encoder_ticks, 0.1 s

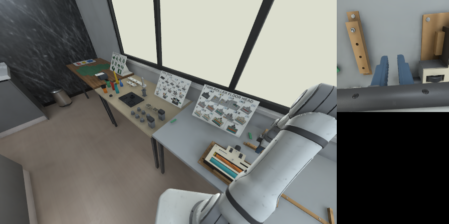R joints 43 36 104 0 39 82, 448 -362 80, 0 1 -100, -82 57 0, 15. Torso joints 496. Base. Camera 7 160 735, 74 9 -66, 12 -99 0
2538,2462,3236,2053,2496,2976,15,496,0,0,2048

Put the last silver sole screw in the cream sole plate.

2561,2520,3131,2047,2539,2959,15,496,0,0,2048
